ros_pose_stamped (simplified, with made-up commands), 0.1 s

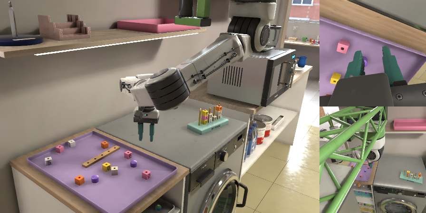R 630 160 101, -1 0 -100, -81 -58 1, 33. Base. Camera -88 896 624, 62 -70 -35, -74 -67 3
pose: {position: {x: 0.6301, y: 0.1595, z: 0.1013}, orientation: {x: 0.890, y: -0.456, z: -0.003, w: 0.002}}
gripper: {position: 0.0334}
base: {forward: 0.0000, left: 0.0000, turn_left: 0.000}

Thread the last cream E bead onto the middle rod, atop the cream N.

pose: {position: {x: 0.6302, y: 0.2157, z: 0.0930}, orientation: {x: 0.911, y: -0.413, z: 0.000, w: 0.000}}
